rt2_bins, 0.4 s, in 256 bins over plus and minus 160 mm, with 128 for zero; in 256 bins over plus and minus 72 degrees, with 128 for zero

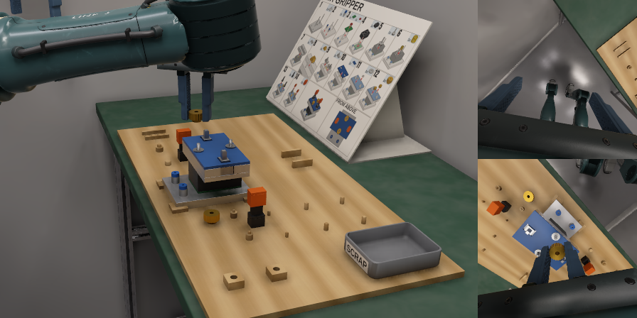R 431 -285 154, 0 0 -100, -38 93 0, 23. L 489 169 255, 0 0 -100, 0 -100 0, 110. Base. Camera -305 -877 484, 75 52 -40, 57 -82 1

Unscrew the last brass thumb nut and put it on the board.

0 130 146 125 128 128 56 219 128 128 128 128 128 128 0 128 128 128
